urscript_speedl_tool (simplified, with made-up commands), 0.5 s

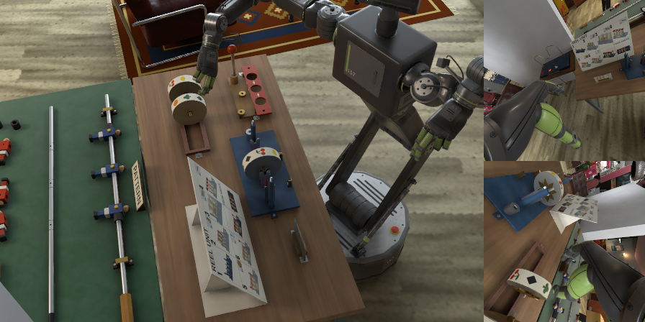R -205 1337 1451, -51 85 -11, 22 0 -98, 55, tips 15 12 124, 24 81 126, 7 82 125, -10 40 66, -22 39 59. L 442 1085 927, 0 100 0, 80 0 61, 96, tips 15 12 123, 24 -105 124, 6 -106 125, -10 -40 67, -21 -39 59. Base. Camera 2392, -3 77 63, 100 4 0

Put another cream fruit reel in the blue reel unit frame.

right: speedl(in_tool([0.032, -0.042, 0.086, -0.01, -0.12, 0.01]), a=5)
right: rq_move(108)
right: set_thumb([0.000, 0.000, 0.000])
right: set_index([0.000, 0.000, 0.000])
right: set_middle([0.000, 0.000, 0.000])
right: set_ring([0.000, 0.000, 0.000])
right: set_little([0.000, 0.000, 0.000])
left: speedl(in_tool([0.001, 0.000, 0.000, 0.00, 0.00, 0.00]), a=5)
left: rq_move(0)
left: set_thumb([0.000, 0.000, 0.000])
left: set_index([0.000, 0.000, 0.000])
left: set_middle([0.000, 0.000, 0.000])
left: set_ring([0.000, 0.000, 0.000])
left: set_little([0.000, 0.000, 0.000])
set_base([0.000, 0.000, 0.000])
